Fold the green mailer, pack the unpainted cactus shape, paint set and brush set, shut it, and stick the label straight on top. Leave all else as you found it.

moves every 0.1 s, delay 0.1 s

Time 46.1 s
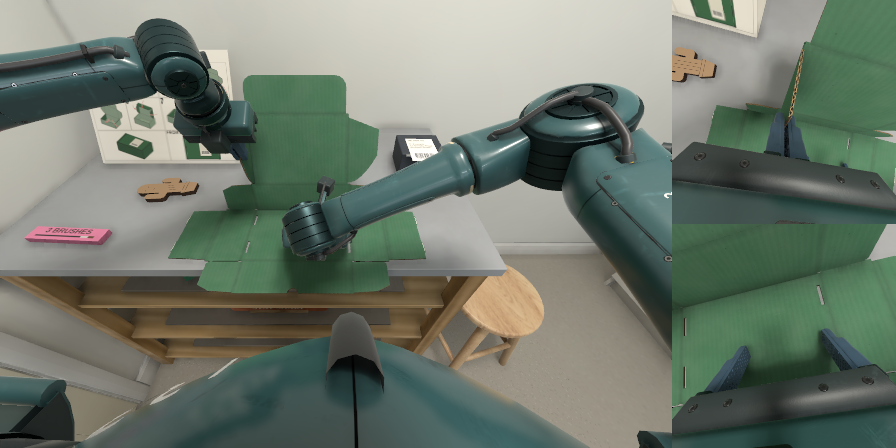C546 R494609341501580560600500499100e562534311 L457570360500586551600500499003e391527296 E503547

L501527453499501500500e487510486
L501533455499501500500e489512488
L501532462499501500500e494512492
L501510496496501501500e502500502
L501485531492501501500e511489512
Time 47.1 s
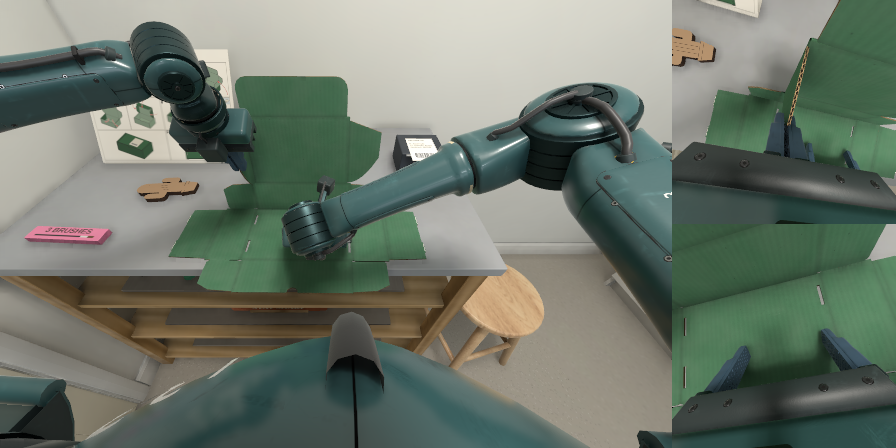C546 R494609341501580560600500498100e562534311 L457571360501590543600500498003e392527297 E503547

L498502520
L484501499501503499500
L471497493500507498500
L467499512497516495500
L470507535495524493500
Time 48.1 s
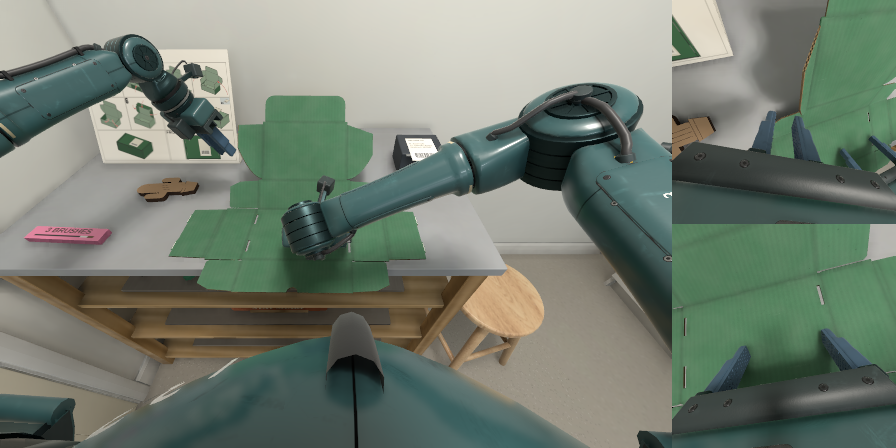C546 R494609341501580560600500498100e562534311 L441580384533591525586483451024e395539301 E503547

L500515501500506498500
L500502501
hold
hold
hold
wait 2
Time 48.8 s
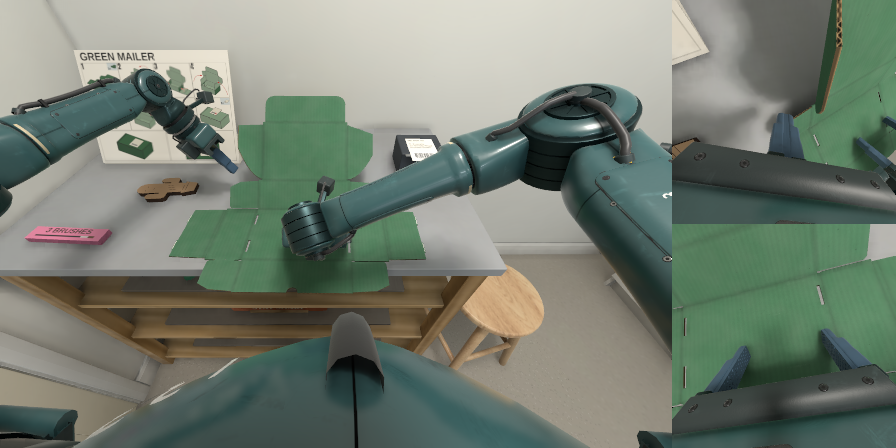C546 R494609341501580560600500498100e562534311 L441592384543589515573476436000e397543303 E503547

L500503503
L500504504
hold
hold
L500504501
L501518502
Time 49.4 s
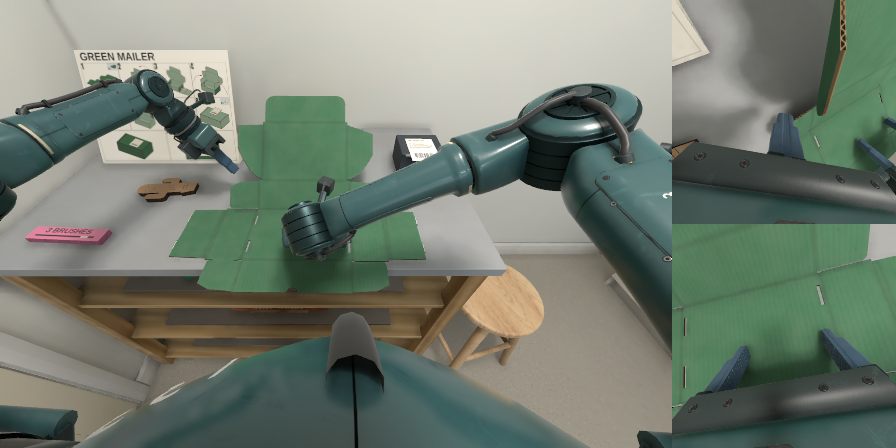C546 R494609341501580560600500498100e562534311 L441593384543589515573476436000e398543304 E503547

L501530501
L500526496500501501500
L499511489501503503500
L499496482502506505500
L501488476503508508500
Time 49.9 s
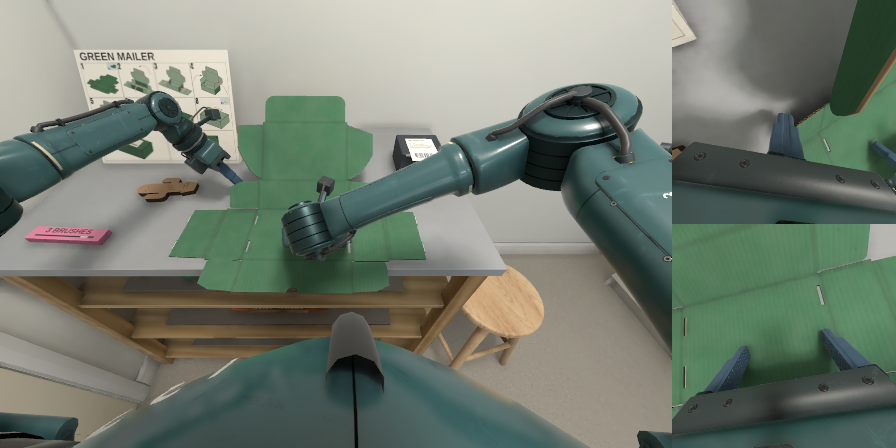C546 R494609341501580560600500498100e562534311 L441601382541590516572478435000e397547302 E503547

L504489475503509509500
L510490479503510509500
L517491483502511509500e498488499
L522493486503511509500e503488503
L527497489503511510500
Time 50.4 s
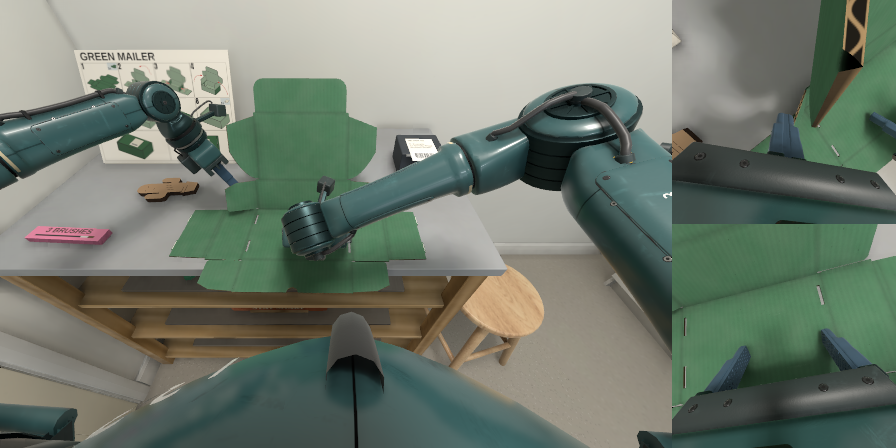C546 R494609341502580560600500498100e562534311 L444594371529594516563494422000e390541297 E503547

L530502492503513511500
L532507498502514512500
L529507501502513511500
L515488495
R500515499 L499469483499501499500
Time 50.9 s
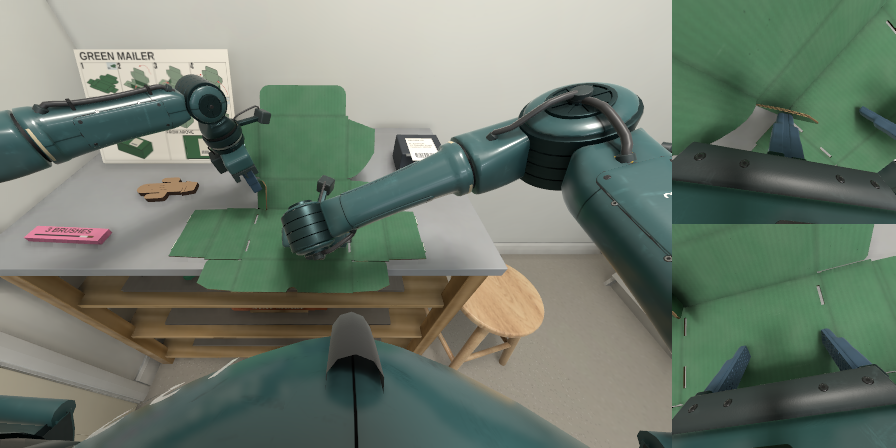C546 R494609341501580560600500498100e562534311 L458594367516597517546508411000e399538304 E503547

R500507499 L495477467497502499500e481489484
R500499500494499500500 L501499454495508502500e483495485
R500498505481500500500 L505513448495512504500e487501488
R500498511468501500500 L506518447495512505500e489504490
R500497514462501501500 L506520449495512505500e491503492
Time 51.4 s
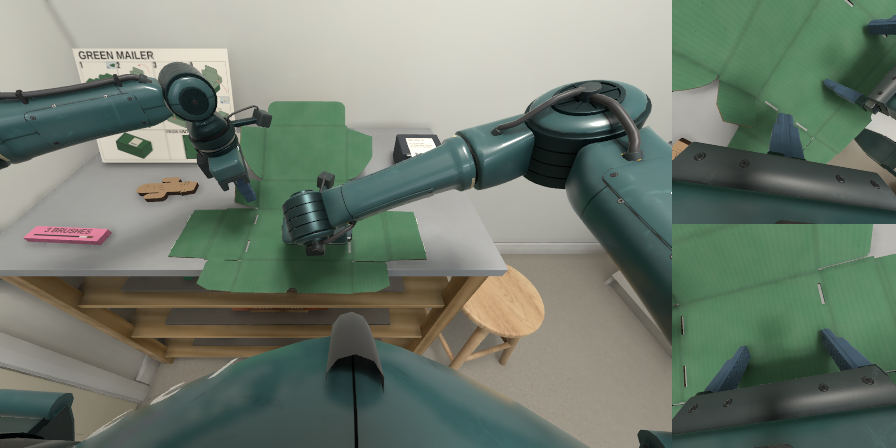C547 R494609341502587549600499498100e563533311 L460588348512599512533507406000e392535298 E503547

R499498512463500501500 L506520451495512504500
R498498507473499501500 L506519450495512504500
R499499502488499501500 L506520448495512505500
L506520447495513505500
L506519448495513505500e506505505
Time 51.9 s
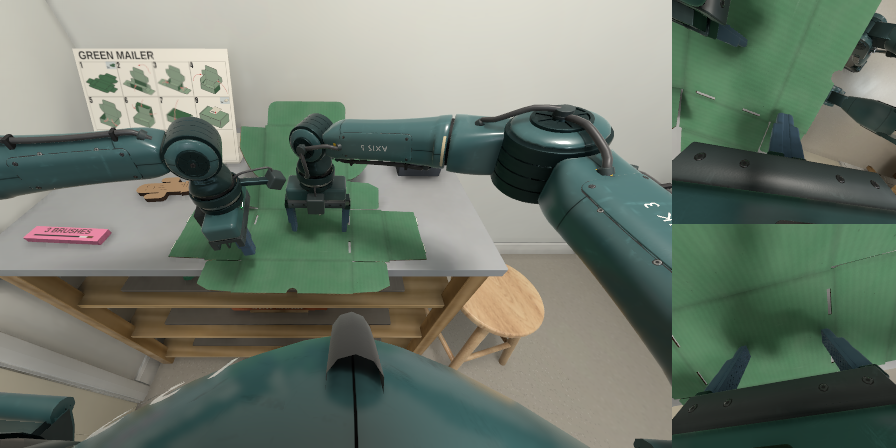C547 R494608346500600500600500498100e559539311 L463598321505600502511501401000e389538295 E503547

L504514462496509504500
L502506484
L501502497499501500500
hold
R500501500
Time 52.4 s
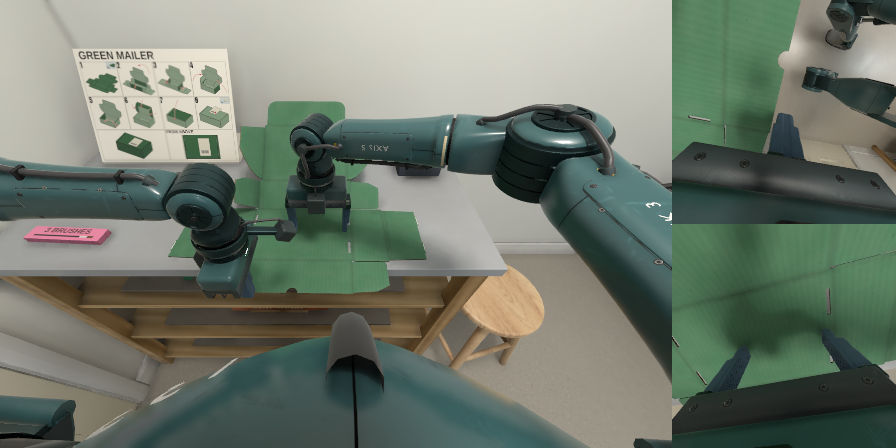C547 R494607346500600500600500498100e559539311 L464604305499600497498497400000e390539296 E503547

R500502500 L500505500
R500504501 L499513499
R500511501 L499518500
R500519500 L500519502
R500517500 L500513506
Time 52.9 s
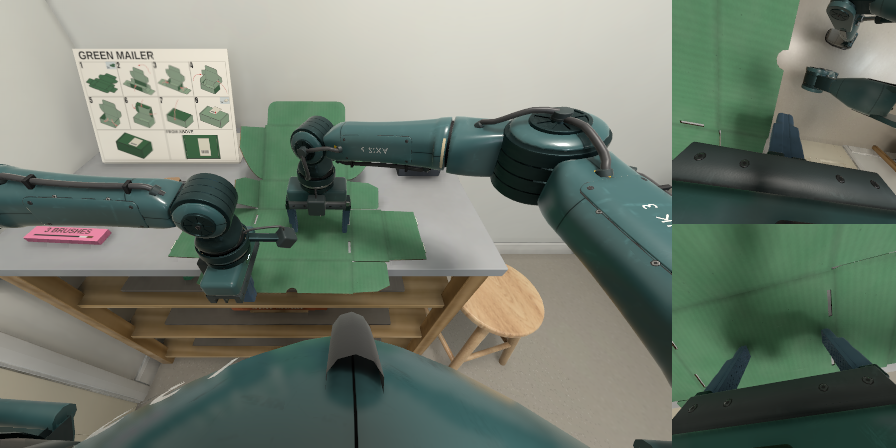C547 R494609346500600500600500498100e559540311 L464608305500600497498497400000e390541297 E503547

L500506510
L500500510
L500496508
L501492507
L501489506
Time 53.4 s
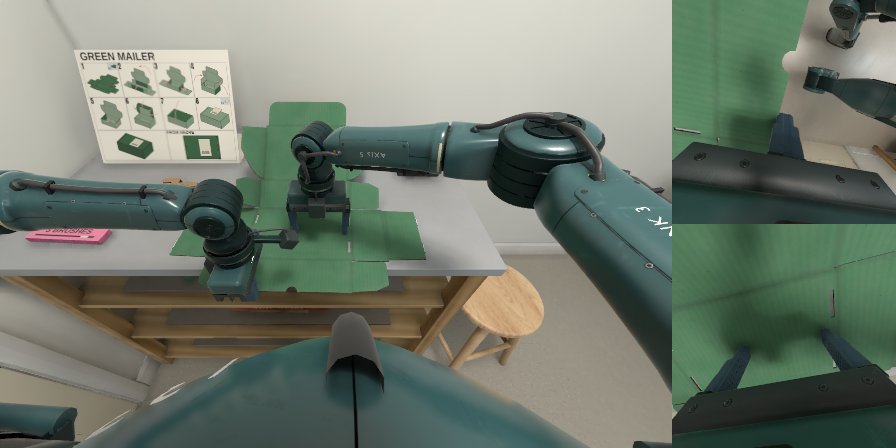C546 R494610347501600501600499497100e559541312 L464611308499600496498496400000e391543298 E503547

L501487507
L501486508
L501484510
L501483512
L501483514
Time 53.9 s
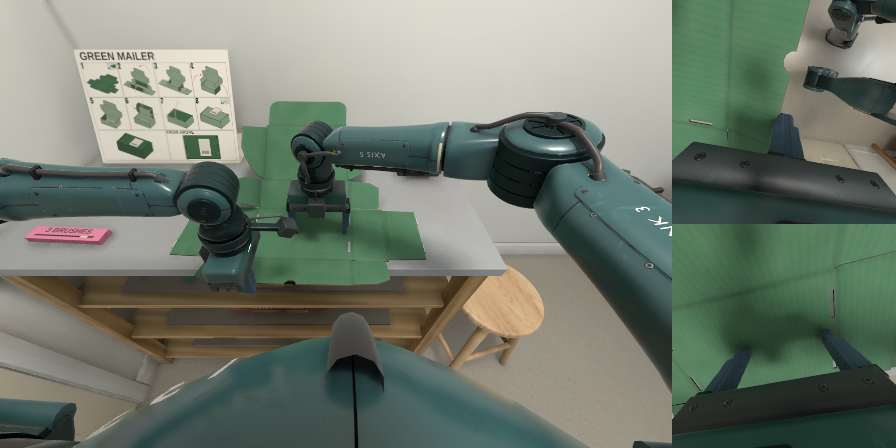C546 R494610347501600501600499497100e559541312 L464605309499600496498495400000e391540298 E503547

L502484515
L502489505e500491500
L501496490
L501509482
L500522482
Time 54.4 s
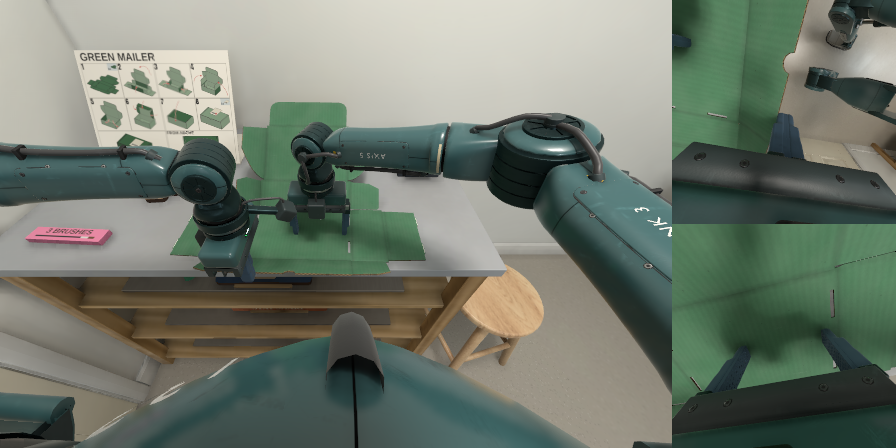C546 R494611347501600501600499497100e558541311 L464599311499600496498496400000e391537297 E503547

L499526492
L499521502
L500509510
L500496514
L500488514
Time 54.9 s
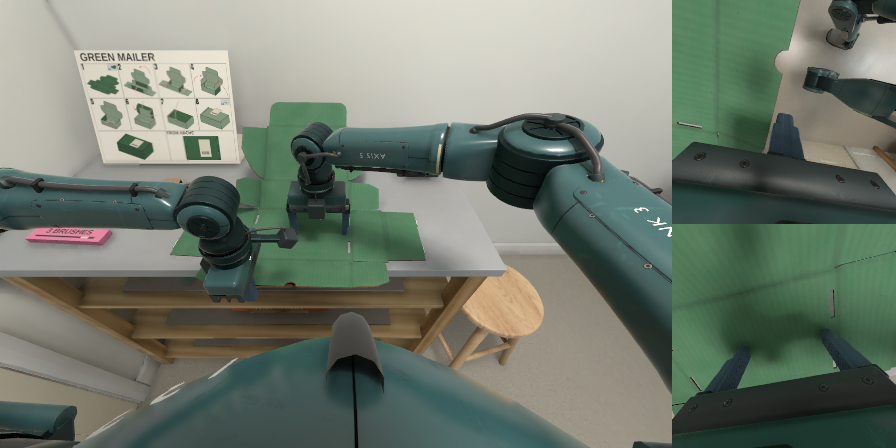C546 R494611347501600501600499497100e558541312 L464609307500600497498497400000e391542297 E503547

L500486513
L500485516
L500486519
R500514498 L501487522
L501487525
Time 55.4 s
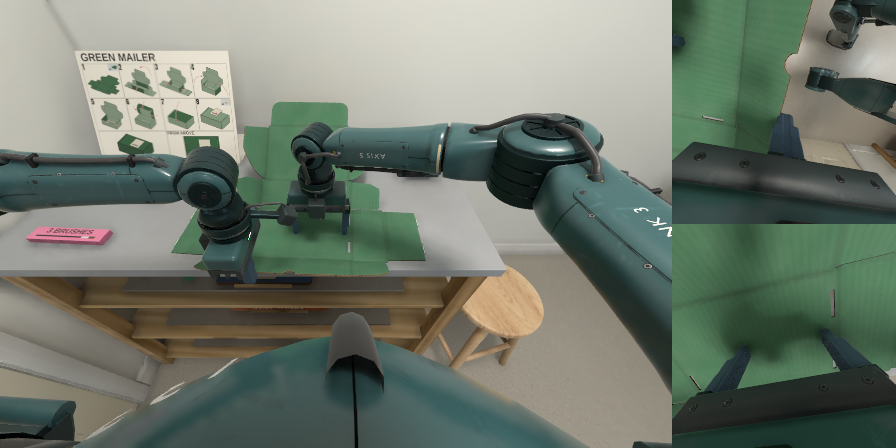C546 R494611347501600501600499497099e559541312 L464602312499600496497496400000e391539298 E503547

L502489527e506492505
L501494530e508492506
L501501532e506499506
L500506530e508502507
L499509527
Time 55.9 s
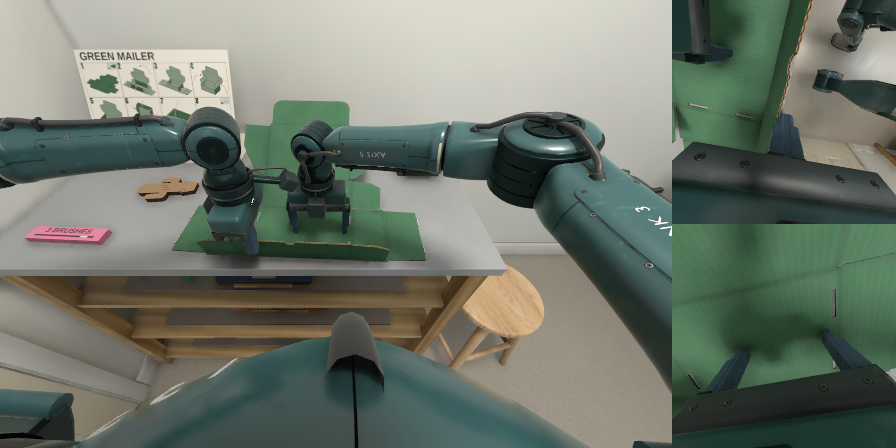C546 R494610347501600501600499497100e558540312 L464595323500600496497496400000e394535301 E503547

L500511525
L499513523
L499516519
L499506504
L498491485
